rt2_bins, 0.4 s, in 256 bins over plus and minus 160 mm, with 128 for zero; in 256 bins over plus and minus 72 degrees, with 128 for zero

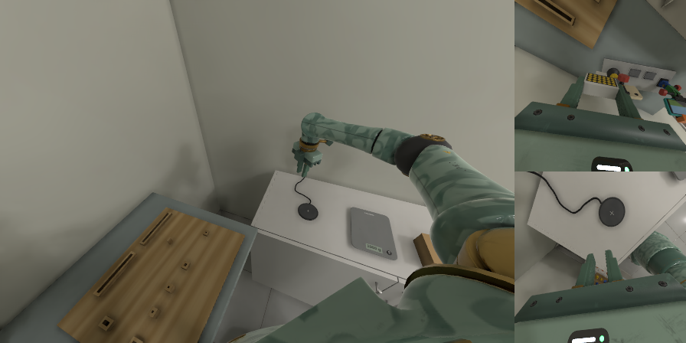R 510 -421 1049, 1 0 -100, -100 -9 -1, 20. L 382 493 1101, 1 3 -100, -89 45 0, 55. Base. Camera 104 -34 1525, 68 -31 -67, -41 -91 0

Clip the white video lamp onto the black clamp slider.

0 128 128 128 128 128 128 209 101 177 149 129 128 133 151 128 128 128
